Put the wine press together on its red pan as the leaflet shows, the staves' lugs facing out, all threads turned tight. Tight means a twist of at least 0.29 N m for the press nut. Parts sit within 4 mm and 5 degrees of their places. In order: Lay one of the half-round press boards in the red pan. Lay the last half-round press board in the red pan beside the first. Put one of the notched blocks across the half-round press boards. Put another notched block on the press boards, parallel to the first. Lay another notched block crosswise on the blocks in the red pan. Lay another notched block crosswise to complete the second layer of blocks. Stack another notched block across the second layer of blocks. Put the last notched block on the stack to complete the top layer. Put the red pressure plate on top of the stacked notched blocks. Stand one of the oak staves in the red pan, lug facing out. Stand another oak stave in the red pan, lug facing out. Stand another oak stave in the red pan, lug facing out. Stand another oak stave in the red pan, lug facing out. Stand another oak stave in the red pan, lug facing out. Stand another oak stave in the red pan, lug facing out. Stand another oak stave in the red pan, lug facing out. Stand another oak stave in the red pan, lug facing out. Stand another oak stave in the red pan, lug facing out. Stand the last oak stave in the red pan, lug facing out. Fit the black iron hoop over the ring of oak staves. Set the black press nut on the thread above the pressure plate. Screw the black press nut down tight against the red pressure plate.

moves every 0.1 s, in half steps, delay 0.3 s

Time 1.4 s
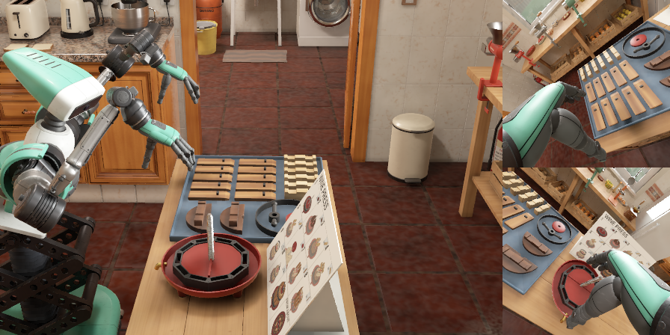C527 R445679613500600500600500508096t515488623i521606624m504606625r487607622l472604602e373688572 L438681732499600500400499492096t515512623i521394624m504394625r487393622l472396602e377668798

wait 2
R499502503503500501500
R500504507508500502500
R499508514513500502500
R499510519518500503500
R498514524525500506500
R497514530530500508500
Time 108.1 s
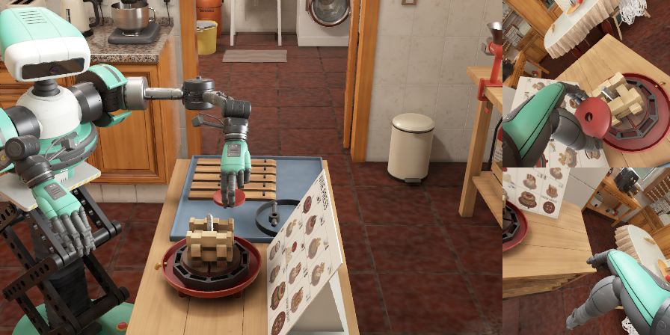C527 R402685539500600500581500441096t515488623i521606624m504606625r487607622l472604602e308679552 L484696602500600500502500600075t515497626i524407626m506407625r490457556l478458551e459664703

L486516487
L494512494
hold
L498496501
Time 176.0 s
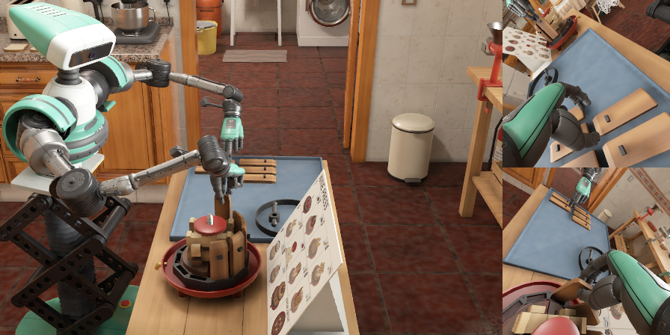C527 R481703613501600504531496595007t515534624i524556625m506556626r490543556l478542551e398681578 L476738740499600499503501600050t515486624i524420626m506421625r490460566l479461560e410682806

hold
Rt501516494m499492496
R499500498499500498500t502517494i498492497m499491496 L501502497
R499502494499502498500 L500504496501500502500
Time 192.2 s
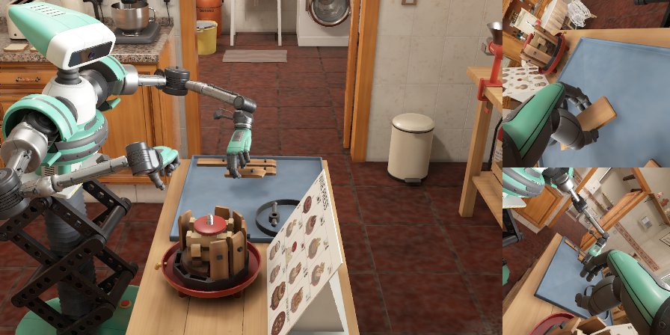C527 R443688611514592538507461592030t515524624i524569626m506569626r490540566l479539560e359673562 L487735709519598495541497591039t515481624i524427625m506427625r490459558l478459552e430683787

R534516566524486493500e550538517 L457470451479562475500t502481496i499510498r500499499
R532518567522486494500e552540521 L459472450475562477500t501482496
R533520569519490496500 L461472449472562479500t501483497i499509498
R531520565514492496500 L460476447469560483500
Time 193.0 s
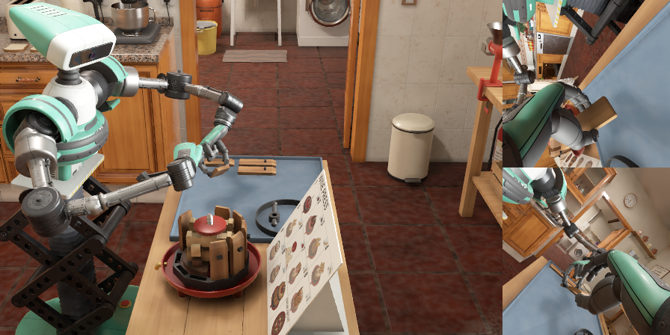C527 R456694641511575565488436576030t515524624i524569626m506569626r490540566l479539560e379690570 L471721685528577442595487529039t515481624i523427625m507427625r490457556l478458551e432687782

R506508518 L480496458
R503506510500500500500 L490500478498502501500t501485497
L496500493
Lt501486497i499507498m500506498
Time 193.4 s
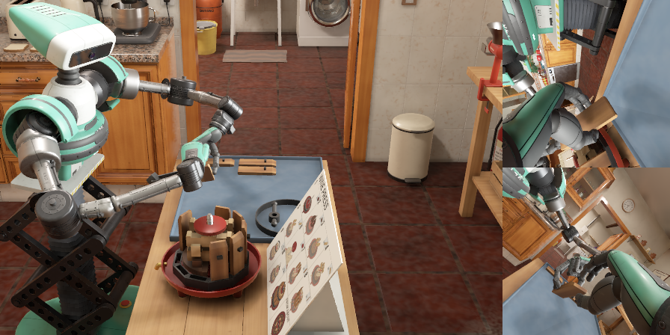C527 R460697649511572568486433573030t515524624i524569626m506569626r490540566l479539560e384693574 L463717672512566425599484502039t515481624i524427626m506427625r490457556l478458551e437689773

hold
R499502503t500503500i500497500m500496500
R505514516500496504500t500505500i500494500m500494500 Lt502483497i499509499m500508498
R511528531502494508500t500505500m500494499 Lt502480496i499510498m500509497
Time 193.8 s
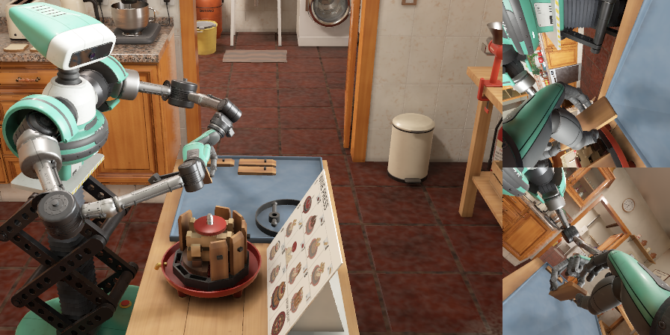C527 R460698650511572568486433573030t515524624i524569626m506569626r490540566l479539560e385694574 L462717669510565425599485501039t515481624i524427626m506427625r490457556l478458551e437690771

R511528531t500505500i500494500m500494499 Lt502479496i499511498
R505520520499498503500t500504500i500494500m500494500 Lt502480496i499510498
R500508507t500504500i500494500 Lm499509498
R498502504500500500500t500504500i500495500m500495500 Lt501481496m499508498
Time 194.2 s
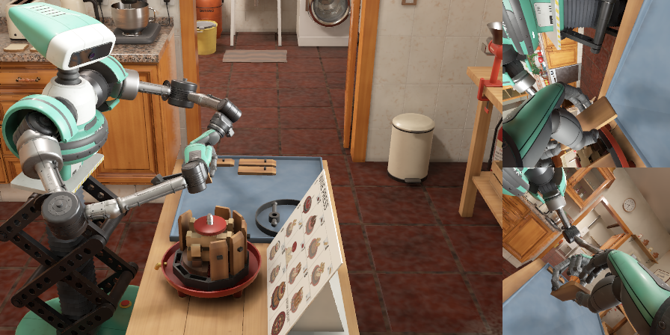C527 R461701653507572569486433572021t515529624i524564626m506564626r490540566l479539560e387696576 L461717669511565425599485501039t515481624i524427625m507427625r490457556l478458551e437690771

R498500501t500505500 Lt501482496i499509498
Rt501506498i499496498m500497498
Rt502518494i498492497m499493496r500500497l500500498 Lt501483497
Rt503524490i498489495m499490494l501500497
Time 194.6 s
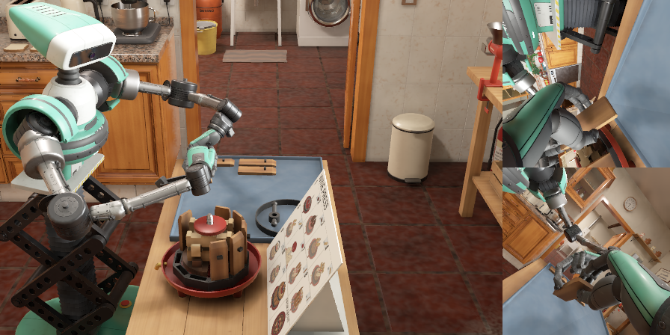C527 R461704656506572569486433572010t515533625i524558626m506558626r490540566l479539560e389697578 L462717669511565425599485501039t515481624i524427625m506427625r490457556l478458551e437690771

Rt502521492i498490496r500500497
Rt502521492i498488496m500489496r500500497l501501497
Rr500500497 Lt501487498i499507499m500506499
Rr500500497l500500498 Lt500496500i500502500m500502500
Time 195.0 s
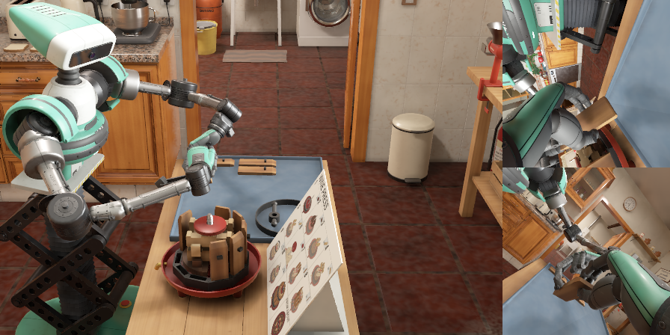C527 R461704656506572569486432572007t515535624i524556625m506557625r490540564l479539557e388697578 L462717669511565425599485501039t515481624i524427625m506428625r490457556l478458551e437690771

Rt502520493i498490496m499491496r500501497l500500498 L499498503t500501500i500499500m500499500
Rt502517494i498491497m499492496l500501498 Lt500501500i500499500
Rt502515495i498492497m499493496r500501497l500501498 L500496504t500501500i500498500m500498500
Rt501514495i498493497l500501498 L499488514t500502500i500498500m500498500
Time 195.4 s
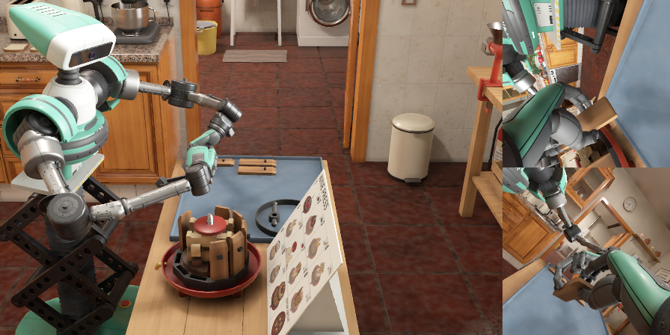C527 R461704656506572569486432572007t515535624i524556626m507556626r490540560l479540554e388697578 L462717669511565425599485501041t515482624i524426626m506427626r490457556l478458551e437690771

R501498497t501513496i498494497m500494497r500501498 L499478531t500504500i500496500m500495500r500501501l500501501
R499496487l500501499 L511472558504492500500t500502500r500503503l500500503
R500492472496498500500t502515495i499493497r500501499e499482491 L524472581510482501500r500502506l500501504e479472559
R503490450482494501500t502517494i499492497m499493496r500501499 L534478594519464505500r500501504l501503504e471464570
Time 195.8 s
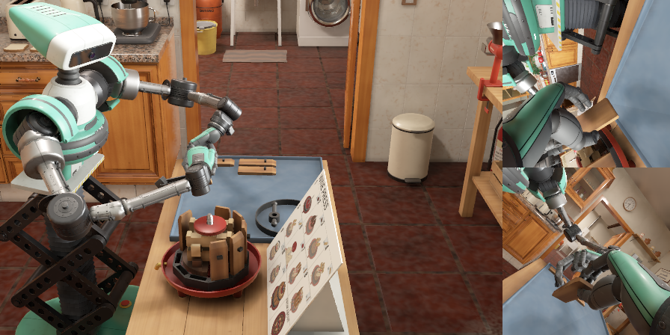C527 R461704656506572569486432572007t515534624i524556625m506556625r490541557l478541552e388697578 L462716671511565425599485501045t515484624i524424626m506424626r490457556l478458551e437689772

R505488432469492502500t502518493m499492496 L539484595527448510500r500500503l501502504e468464568
R506490420454488504500i498491497 L540492592530438515500r500500502l501501504e467468559
R509492412442484504500t502519493m499491496 L542496587532436519500r500500502e470470548
R511492408438482501500t502520493i498490497 L543502586529436522500r500500502e474472538
